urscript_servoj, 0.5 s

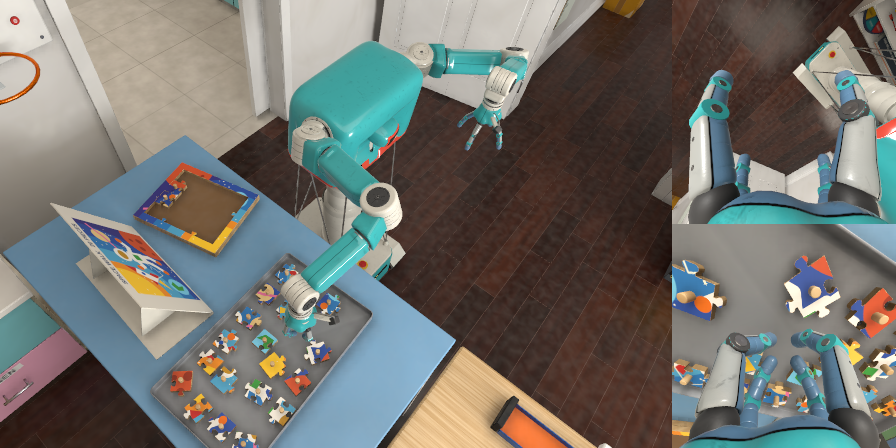R joints 102 29 120 94 -100 -75 9, 345 -624 68, -1 0 -100, -31 -95 0, 26, tips 0 -20 123, 20 0 123, 0 20 123, -20 0 123. L joints 81 59 -43 122 -75 110 -7, 369 205 211, 0 0 -100, 0 -100 0, 126, tips 0 73 123, 73 0 123, 0 -73 123, -73 0 123. Torso joints 326. Base. Camera 696 -984 1277, -34 47 -82, 76 64 5
servoj([1.7861, 0.5030, 2.0995, 1.6396, -1.7475, -1.3084, 0.1581]) # right
rq_move(202) # right
set_thumb([0.000, -0.020, 0.123]) # right
set_index([0.020, 0.000, 0.123]) # right
set_middle([0.000, 0.020, 0.123]) # right
set_ring([-0.020, 0.000, 0.123]) # right
servoj([1.4147, 1.0263, -0.7494, 2.1266, -1.3036, 1.9273, -0.1233]) # left
rq_move(0) # left
set_thumb([0.000, 0.073, 0.123]) # left
set_index([0.073, 0.000, 0.123]) # left
set_middle([0.000, -0.073, 0.123]) # left
set_ring([-0.073, 0.000, 0.123]) # left
set_torso([0.326])
set_base([0.000, 0.000, 0.0000])

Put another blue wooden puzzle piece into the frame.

servoj([1.7464, 0.5158, 2.1248, 1.3888, -1.7748, -1.3335, 0.2115]) # right
rq_move(201) # right
set_ring([-0.021, 0.000, 0.123]) # right
